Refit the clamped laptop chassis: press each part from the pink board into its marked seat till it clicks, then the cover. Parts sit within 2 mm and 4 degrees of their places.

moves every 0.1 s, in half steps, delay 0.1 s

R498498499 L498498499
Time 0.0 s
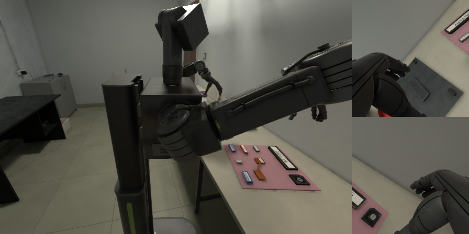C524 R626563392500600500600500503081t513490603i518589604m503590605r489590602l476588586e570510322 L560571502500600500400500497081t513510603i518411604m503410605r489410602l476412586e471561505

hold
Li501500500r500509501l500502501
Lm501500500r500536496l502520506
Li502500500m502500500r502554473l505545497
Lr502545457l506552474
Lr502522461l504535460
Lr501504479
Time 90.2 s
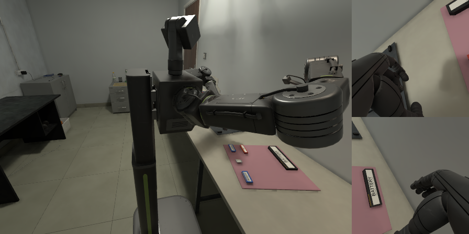C524 R621558387500600500578500563081t513490603i518589604m503590605r489590602l476588586e556527314 L588624470500600500407500464024t513486590i514435592m505463562r492466555l482467550e553543524

L489498332500536500500e574504373
L489498332498536500500e559518372
L491498331498536500500e548522371
L490498336498534500500e538522377
L492498358498530500500e525524395
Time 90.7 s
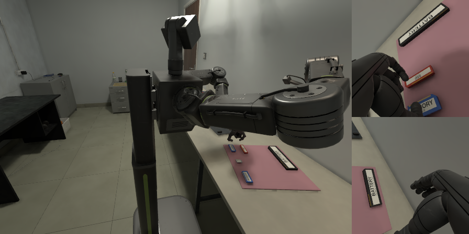C524 R621558386500600500578500563081t513490603i518589604m503590605r489590602l476588586e556527314 L586624440500600501401500486024t513486590i514435592m505463562r492466555l482467550e565543503

L492498391498524500500e516524424
L494498435e507518461
L497498470e502516485
hold
hold
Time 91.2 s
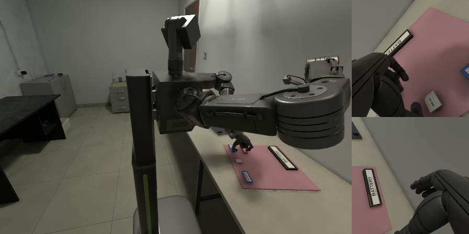C524 R621558386500600500578500563081t513490603i518589604m503590605r489590602l476588586e556527314 L585624418499600500400499501024t513486590i514435592m505463562r492466555l482467550e568548488

hold
hold
hold
hold
L498500507
hold
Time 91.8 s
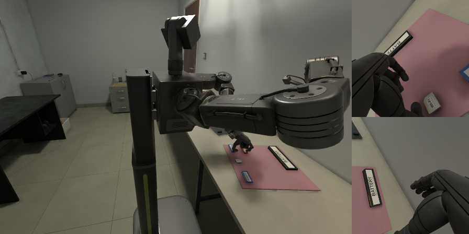C524 R621558386500600500578500563081t513490603i518589604m503590605r489590602l476588586e556527314 L585624418499600500400499501024t513486590i514435592m505463562r492466555l482467550e568548488

hold
hold
hold
L499516502500502498500
L497534503
L497556503
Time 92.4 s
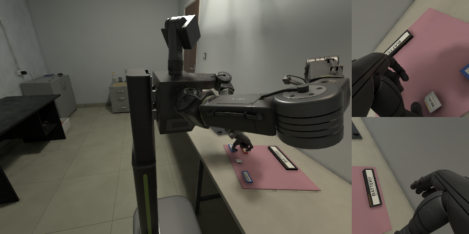C524 R621558386500600500578500563081t513490603i518589604m503590605r489590602l476588586e556527314 L585624419500600500400500501024t513486590i514435592m505463562r492466555l482467550e568548488

L497564503e497554495
L496562501e494562499
L496550501e492558502
L497532503e494538501
hold
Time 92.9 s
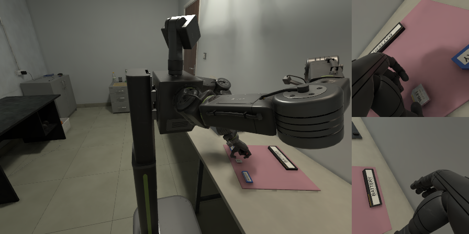C524 R621558386500600500578500563081t513490603i518589604m503590605r489590602l476588586e556527314 L585636419500600500400500502024t513486590i514435592m505463562r492466555l482467550e567560488

hold
L498500500
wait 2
L498504500
L496510501
L496514501
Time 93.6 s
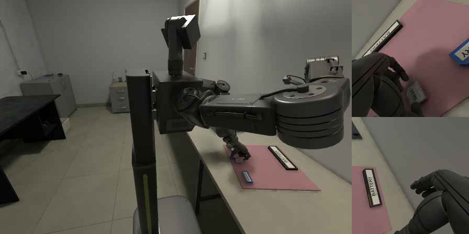C524 R621558386500600500578500563081t513490603i518589604m503590605r489590602l476588586e556527314 L585638419500600500400500502024t513486590i514435592m505463562r492466555l482467550e567561488

L498514500
L498510500
L498506500
hold
hold
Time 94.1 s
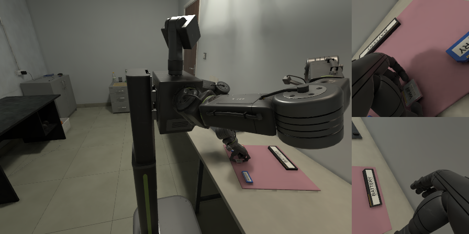C524 R621558386500600500578500563081t513490603i518589604m503590605r489590602l476588586e556527314 L585641419500600500400500502024t513486590i514435592m505463562r492466555l482467550e567563488

Lt500498500i500503500
Lt500496500i500505500
Lt501496500
Li501505500
Lt501498500i501505500
Lt500498500i501505500
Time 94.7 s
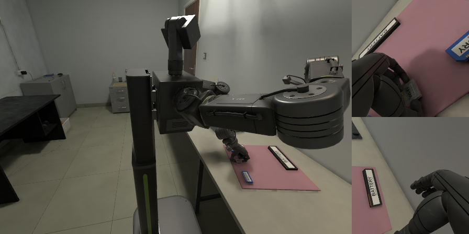C524 R621558386500600500578500563081t513490603i518589604m503590605r489590602l476588586e556527314 L585641419500600500400500502018t514482590i514440592m505463562r492466555l482467550e567563488

Lt500501500i500501499
Lt500499500i500501499m500500498r500500498l500500499
Lm500500497l501500498
L498488500t500496499i500503499r500500497
L498474500t500497499m500500497l501500498
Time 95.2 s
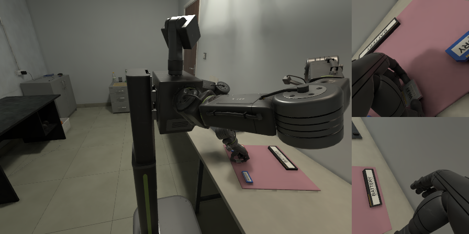C524 R621558386500600500578500563081t513490603i518589604m503590605r489590602l476588586e556527314 L585641419500600500400500502017t514482591i514442591m505463561r492466554l482467549e567563488

L498450500r500500498e505466505
L499430502r500499498e509436502
L499418502m500500499l500499499e509416496
L497422503
L496444501
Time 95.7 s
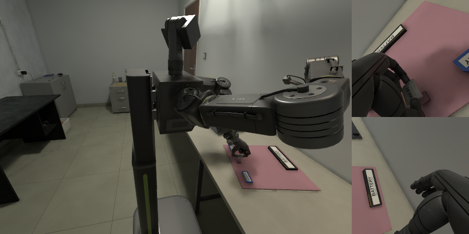C524 R621558387500600500578500563081t513490603i518589604m503590605r489590602l476588586e556527314 L585631419500600500400501502015t514481590i514442591m505463558r492466551l483467547e568554488

hold
hold
hold
hold
hold
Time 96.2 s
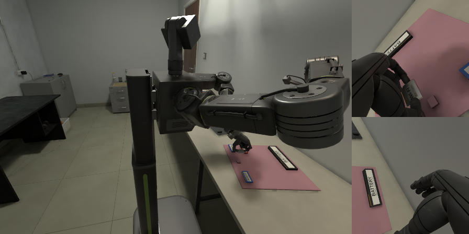C524 R621558387500600500578500563081t513490603i518589604m503590605r489590602l476588586e556527314 L585624419500600500400500502015t514480591i514442591m505463557r492465551l482466546e568548488

B500505502
B501513504
L497498505500500500500 B502522507
B502531510
B503540513
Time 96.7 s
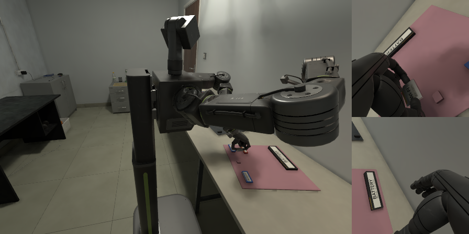C524 R621558394500600501577500564081t513490603i518589604m503590605r489590602l476588586e557526324 L584624426500600500400500501015t514480591i514442591m505463557r492465551l482466546e565548498

B503548515
B504555517
B504560520
B504565521
B504569522
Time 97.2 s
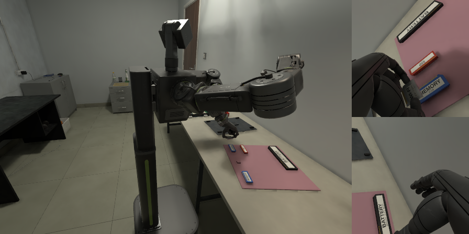C524 R617558430500600500573500569081t513490603i518589604m503590605r489590602l476588586e558527358 L579624460500600500400500494015t514480591i514442591m505463557r492465551l482466546e555548532

B504571523
B504572523
B504572523
B504571523
B504568522
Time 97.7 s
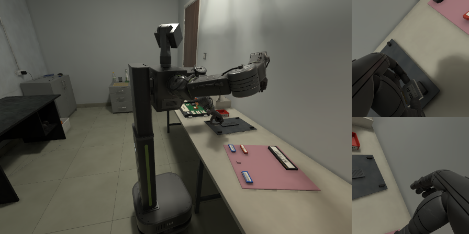C524 R610558473500600500568500574081t513490603i518589604m503590605r489590602l476588586e557527392 L570624500500600500401500487015t514480591i514442591m505463557r492465551l482466546e542548566

B504564520
B504559519
B503553517
B503545515
B502538512
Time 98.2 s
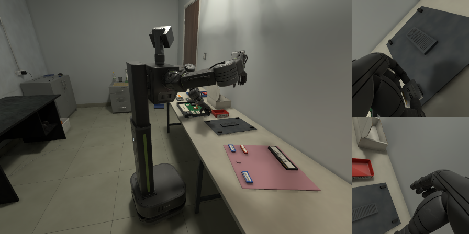C524 R599558517500600500562500579081t513490603i518589604m503590605r489590602l476588586e552527434 L557624541500600500402500479015t514480591i514442591m505463557r492465551l482466546e523548606

B502529510
B501520507
B501511504
hold
hold
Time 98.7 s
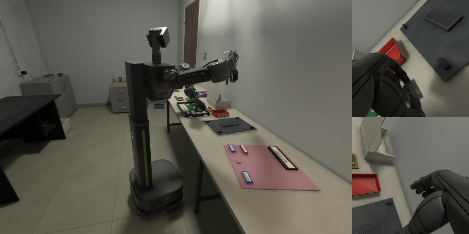C524 R594558532500600500559500580081t513490603i518589604m503590605r489590602l476588586e551527445 L551624554500600500403500477015t514480591i514442591m505463557r492465551l482466546e518548616

hold
hold
hold
hold
hold
